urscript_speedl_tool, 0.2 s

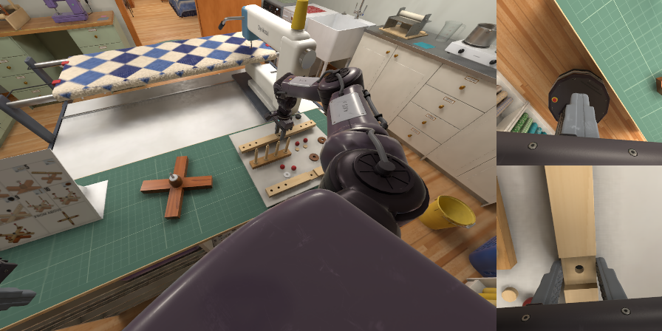R 167 622 647, 0 100 0, -44 -1 90, 40. L -421 395 -20, 0 100 0, 28 0 96, 0. Base. Head -44 54. Camera 662, 0 81 58, 100 0 0

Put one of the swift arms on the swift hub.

speedl(in_tool([0.150, -0.002, -0.087, 0.00, 0.00, 0.11]), a=5) # right
rq_move(255) # right
speedl(in_tool([0.000, 0.000, 0.000, 0.00, 0.00, 0.00]), a=5) # left
rq_move(255) # left
set_base([0.000, 0.000, 0.00])
set_head([0.00, 0.00])
